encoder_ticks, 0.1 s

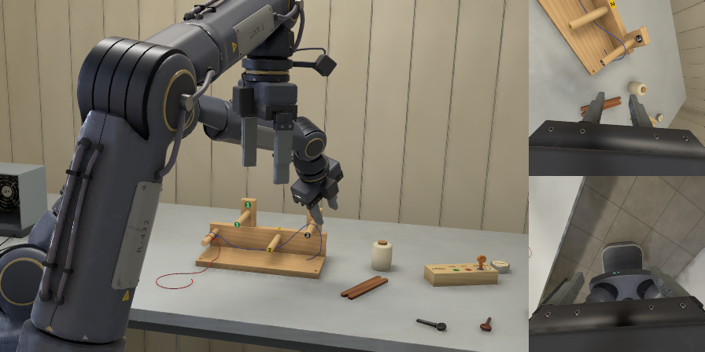R joints -56 31 -12 56 -8 108 43, 375 38 1166, 0 0 -100, 0 -100 0, 110. L joints -14 41 -37 63 -17 45 106, 672 400 974, 45 38 -81, 80 22 55, 40. Torso joints 419. Camera 42 -769 1347, 37 90 -22, 93 -38 2
1412,2401,1910,2680,1954,3279,2539,110,1885,2520,1629,2765,1853,2561,3254,40,419

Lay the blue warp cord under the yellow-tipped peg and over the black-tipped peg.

1412,2401,1910,2679,1954,3279,2539,110,1825,2467,1603,2820,1827,2582,3271,80,419
